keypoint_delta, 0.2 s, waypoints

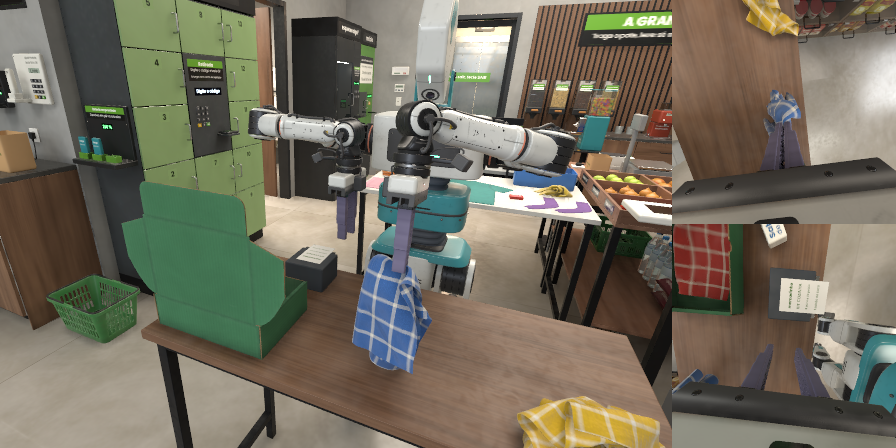R 36 375 905, 0 100 0, 46 0 89, 40. L 125 311 596, -6 99 -16, -39 -17 -90, 3. Base. Camera 558, 1 36 93, 100 -2 0

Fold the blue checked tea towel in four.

L500500500498499496502500504 B500500500
